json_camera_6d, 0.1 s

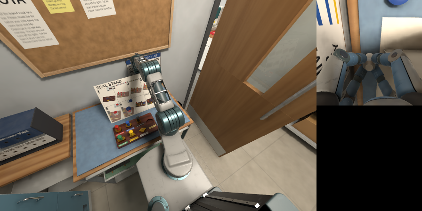R -167 -171 975, -2 58 82, -31 77 -55, 20, tips 0 -20 156, 19 0 157, 0 20 157, -20 0 157. Base. Head -26 52. Camera 750, 0 -61 -79
{"arm": {"position": [-0.167, -0.171, 0.975], "rotation": [0.950, 0.265, -0.163, -0.310, 0.772, -0.554], "gripper": 0.020, "thumb": [0.000, -0.020, 0.156], "index": [0.019, 0.000, 0.157], "middle": [0.000, 0.020, 0.157], "ring": [-0.020, 0.000, 0.157]}, "base": [0.000, 0.000, 0.000], "head": [-0.453, 0.911]}

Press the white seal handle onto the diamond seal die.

{"arm": {"position": [-0.117, -0.191, 0.989], "rotation": [0.950, 0.266, -0.162, -0.311, 0.772, -0.555], "gripper": 0.005, "thumb": [0.000, -0.009, 0.152], "index": [0.000, 0.000, 0.147], "middle": [0.000, 0.002, 0.147], "ring": [-0.001, 0.000, 0.147]}, "base": [0.000, 0.000, 0.000], "head": [-0.453, 0.911]}
